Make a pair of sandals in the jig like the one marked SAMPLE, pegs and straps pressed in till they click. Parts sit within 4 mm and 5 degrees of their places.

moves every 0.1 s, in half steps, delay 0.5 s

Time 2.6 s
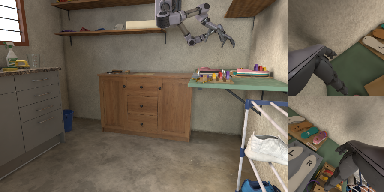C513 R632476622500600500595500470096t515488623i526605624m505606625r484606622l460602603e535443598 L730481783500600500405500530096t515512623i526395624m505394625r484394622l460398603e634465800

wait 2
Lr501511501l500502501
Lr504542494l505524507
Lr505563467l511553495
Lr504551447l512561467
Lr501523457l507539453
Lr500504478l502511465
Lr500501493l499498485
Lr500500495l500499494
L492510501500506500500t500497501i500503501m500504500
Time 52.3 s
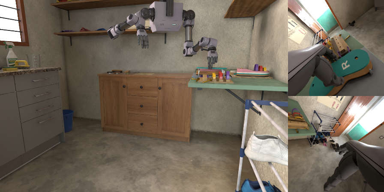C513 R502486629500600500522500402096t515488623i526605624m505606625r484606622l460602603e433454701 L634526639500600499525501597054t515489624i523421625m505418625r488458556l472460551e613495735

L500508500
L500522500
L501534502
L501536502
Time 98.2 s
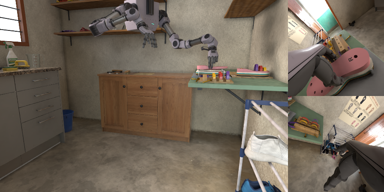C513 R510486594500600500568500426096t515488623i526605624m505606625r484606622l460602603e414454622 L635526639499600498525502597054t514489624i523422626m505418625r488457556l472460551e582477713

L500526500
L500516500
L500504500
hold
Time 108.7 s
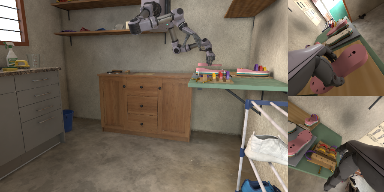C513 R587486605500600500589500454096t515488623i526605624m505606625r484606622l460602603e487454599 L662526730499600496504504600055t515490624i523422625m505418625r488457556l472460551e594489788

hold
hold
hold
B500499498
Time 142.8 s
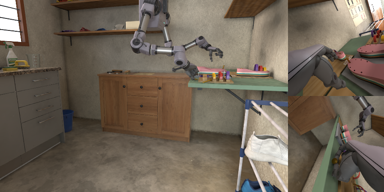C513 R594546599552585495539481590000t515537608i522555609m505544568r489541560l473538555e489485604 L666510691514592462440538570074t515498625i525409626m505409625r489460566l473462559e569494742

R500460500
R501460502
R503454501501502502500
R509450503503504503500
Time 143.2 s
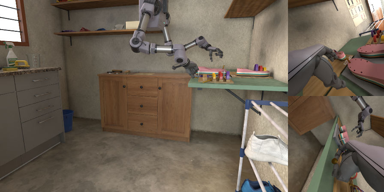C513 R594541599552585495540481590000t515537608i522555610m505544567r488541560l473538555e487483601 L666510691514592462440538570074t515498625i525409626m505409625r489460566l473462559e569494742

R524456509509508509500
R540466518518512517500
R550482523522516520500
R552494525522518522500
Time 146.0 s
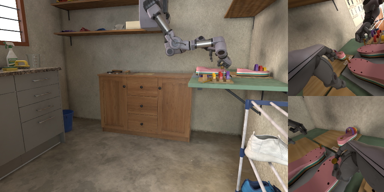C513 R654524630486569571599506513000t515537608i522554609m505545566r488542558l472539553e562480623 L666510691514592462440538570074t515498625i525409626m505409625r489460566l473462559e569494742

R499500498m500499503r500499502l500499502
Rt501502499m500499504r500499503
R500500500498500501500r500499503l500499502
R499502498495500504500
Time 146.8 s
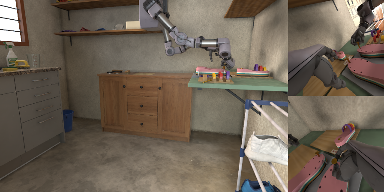C513 R662524633486559580598517504000t515537609i522554610m505544566r488542559l472539553e571473622 L666510691514592462440538570074t515498625i525409626m505409625r489460566l473462559e569494742

R500514500498500501500
R500516500
R500518500
hold
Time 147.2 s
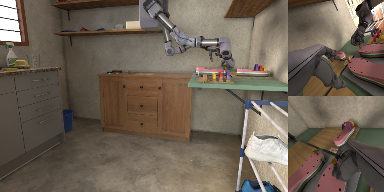C513 R662526633483562576598521504000t515537608i522554610m505544567r488541560l473539554e573472623 L666510691514592462440538570074t515498625i525409626m505409625r489460566l473462559e569494742

hold
R500500500
hold
Rt501502499i500498499m500500501
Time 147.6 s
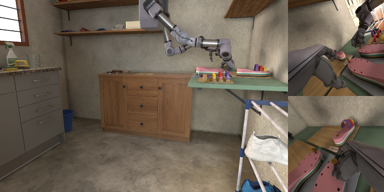C513 R662530633483563576597522504000t515537608i522554610m505544567r488541560l473539554e575470623 L666510691514592462440538570074t515498625i525409626m505409625r489460566l473462559e569494742

Rt500501500i500499500
Rt500499500i500501500m500500499
Rm500500499
Rt500499500i500501500
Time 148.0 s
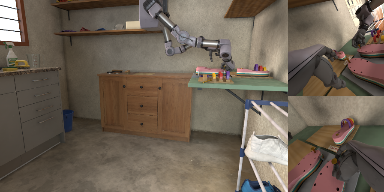C513 R662530633483563576598522504000t515537608i522554610m505544567r488541560l473539554e575470623 L666511691514592462440538570074t515498625i525409626m505409625r489460566l473462559e569494742

Rt500499500i500501500
Rt500496500i500503500
Rt500493500i501508500m500500502r500500502l500499502
Rt501493500i501509500m500500505r500499504l500499503
Rm500500506r500499505l500499504
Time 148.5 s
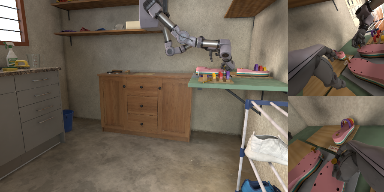C513 R662530633483563576598522504000t515535609i522555610m505544567r488541560l473539554e575470623 L666511691514592462440538570074t515498625i525409626m505409625r489460566l473462559e569494742

Rm500500505
Rr500500502l500500502
R501496497r500500501
R504478486m500500501r500500501l500500501
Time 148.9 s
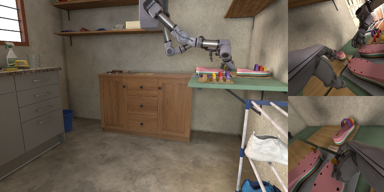C513 R662530633483563576597522504007t515531609i522561610m505544568r488541561l473538555e575470623 L666510691514592462440538570074t515498625i525409626m505409625r489460566l473462559e569494742

R506458475
R503448478
R503448489
R499470496
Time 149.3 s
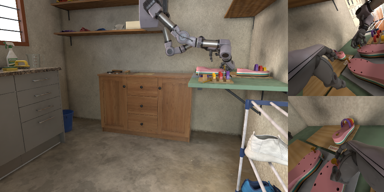C513 R662530633483563576597522504012t516527609i523565610m505544573r489540565l473538558e575470623 L666510691514592462440538570074t515498625i525409626m505409625r489460566l473462559e569494742

R499490498
hold
hold
hold
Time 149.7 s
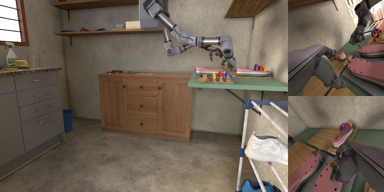C513 R663522629483563576598522504013t516527609i523566610m505543574r489540566l473538559e574470621 L666510691514592462440538570074t515498625i525409626m505409625r489460566l473462559e569494742

Rt499498503i500504505
Rt499488512i501516514
Rt499473515i502530515
Rt500466511i503530509
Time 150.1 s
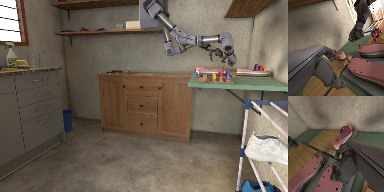C513 R663518628483563576597522504013t516527609i523566610m505543574r489540566l473538559e573471621 L666510691514592462440538570074t515498625i525409626m505409625r489460566l473462559e569494742

Rt501474503i502522500
hold
Rt500495499
hold
hold
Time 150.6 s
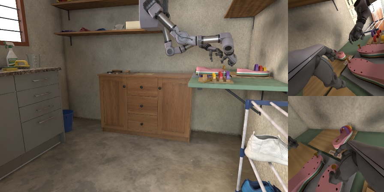C513 R663518628483563576597522504043t515509623i524589626m505543574r489540566l473538559e573471621 L666511691514592462440538570074t515498625i525409626m505409625r489460566l473462559e569494742

hold
hold
hold
R500496500t500506502i500501500
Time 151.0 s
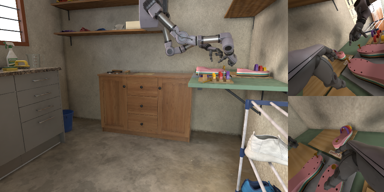C513 R663518628483563576598522504068t515489623i525601626m505543574r489540566l473538559e573471621 L666511691514592462440538570074t515498625i525409626m505409625r489460566l473462559e569494742

R500494500t500510502i500498500
R500496500t500513501i499494500
Rt500511500i499491500
Rt500509499i499491499
Rt500509499i499491499
Rt500510500i499491500
Rt500511500i499490500
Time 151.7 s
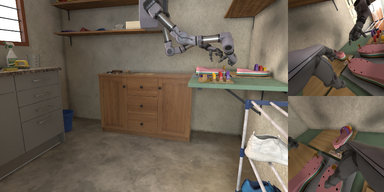C513 R663517628483563576598522504061t515495625i525599626m505543574r489540566l473538559e573471621 L666510691514592462440538570074t515498625i525409626m505409625r489460566l473462559e569494742

Rt500511500i499489500 B501496505
Rt500509500i499489500 B503485518
Rt500507500i499489500 B507470534
R501498496t500507500i499489500 B511457549
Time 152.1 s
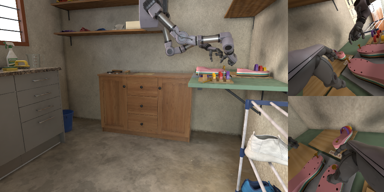C513 R663517628483563576597522504040t515509624i524585626m505543574r489540566l473538559e573471621 L666511691514592462440538570074t515498625i525409626m505409625r489460566l473462559e569494742

Rt500508500i499489500 B514449559
Rt500510500i499489500 B515444565
Rt500510500i500494500 B514446563
Rt500504499i499493498 B513451558
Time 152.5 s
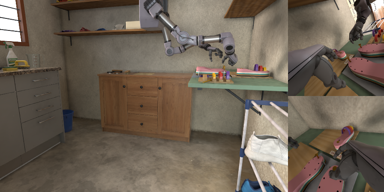C513 R665518630480563575597522508024t515520624i523574626m505543574r489540566l473538559e574471620 L665510692515592463438538568074t515498625i525409626m505409625r489460566l473462559e568494740

Rt502519493i498478490m500500498r500500498l500500498 B511460547
R501500502t500501500i500499500m500500501r500500501l500499500 B507472533
Rt500502500i500499500m500500499r500499500l500499500 B503486516
Rt500501500i500501501m500500497r500500497l500500497
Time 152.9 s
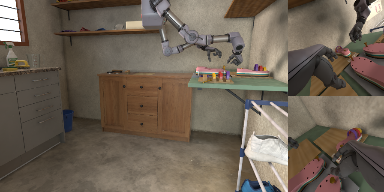C513 R675517633465563569594522527005t515531624i521559626m505543574r489540566l473538559e590471605 L663510694523591467425538554074t515498625i525409626m505409625r489460566l473462559e557494721

Rt500497501i501505501m500500501r500500501l500501501
Rt500498501i501506502m500500501r500500501
Rm500500502
Rt500499501
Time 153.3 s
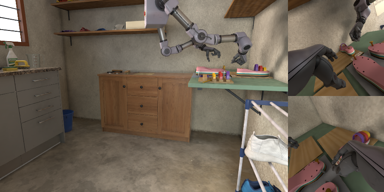C513 R680517636458563565590522537000t515538623i521551623m505543574r489540566l473537559e598471599 L662510695526591469420538546074t515498625i525409626m505409625r489460566l473462559e553494711

hold
hold
hold
R482500478502492493500
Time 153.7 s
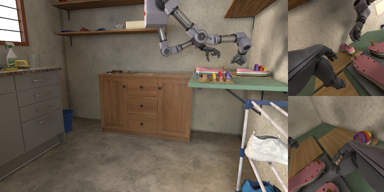C513 R680517636458563565590522537000t515536624i521557625m505543574r489540566l473538559e598471599 L662510696526592469420538546074t515498625i525409626m505409625r489460566l473462559e553494711

R464500455504484486500
R447500435505478484500
R441498429506474479500
R437498424507472477500
R434500423508472478500
R434500423508472478500
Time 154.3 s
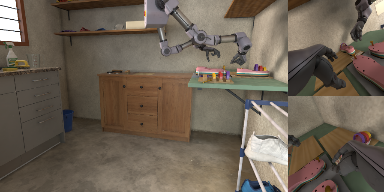C513 R677517633458564564589518541001t515535625i521558626m505543574r489540566l473538560e597472598 L662510696526592469420538546074t515498625i525409626m505409625r489460566l473462559e553494711

R437498424508472478500
R437498424508472478500
R436500422508472478500
R434500421508472478500
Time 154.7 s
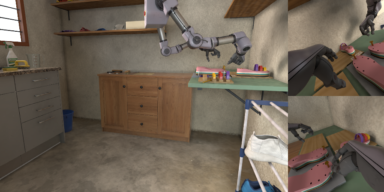C513 R664517617457569558581502558001t515535625i521558626m505543574r489540566l473538560e587480585 L662510696526592469420538546074t515498625i525409626m505409625r489460566l473462559e553494711

R434498421508472478500
R434498421508472478500
R436500422508472478500
R437500424508472478500
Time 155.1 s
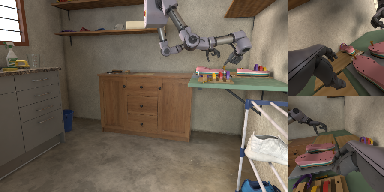C513 R650517600457574553567486573001t515535625i521558626m505543574r489540566l473538560e577482569 L662510696526592469420538546074t515498625i525409626m505409625r489460566l473462559e553494711

R437500424508472478500
R434504421507470477500
R437514424506472479500
R449544443505480484500
